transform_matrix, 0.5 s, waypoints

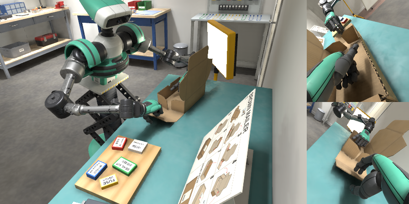R 517 -232 38, 5 37 -93, 10 92 37, 36, tips 15 21 125, 24 72 126, 7 72 126, -10 40 66, -21 39 60. L 522 60 5, -1 -11 -99, 4 99 -11, 0, tips 57 -103 75, 19 -31 85, 6 -33 89, -9 -31 85, -23 -32 79. Base. Camera 972 -897 616, -48 70 -53, 84 54 -5
right matrix: -0.994 0.099 0.050 0.517 0.111 0.924 0.366 -0.232 -0.009 0.370 -0.929 0.038; gripper: 0.036; thumb: 0.015 0.021 0.125; index: 0.024 0.072 0.126; middle: 0.007 0.072 0.126; ring: -0.010 0.040 0.066; little: -0.021 0.039 0.060
left matrix: -0.999 0.038 -0.007 0.522 0.039 0.993 -0.112 0.060 0.003 -0.113 -0.994 0.005; gripper: 0.000; thumb: 0.057 -0.103 0.075; index: 0.019 -0.031 0.085; middle: 0.006 -0.033 0.089; ring: -0.009 -0.031 0.085; little: -0.023 -0.032 0.079
base: 0.000 0.000 0.000

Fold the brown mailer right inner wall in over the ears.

right matrix: -0.993 0.097 0.061 0.516 0.113 0.925 0.363 -0.233 -0.021 0.367 -0.930 0.037; gripper: 0.037; thumb: 0.015 0.021 0.124
left matrix: -0.999 0.038 -0.007 0.522 0.038 0.993 -0.113 0.060 0.003 -0.113 -0.994 -0.011; little: -0.022 -0.032 0.079
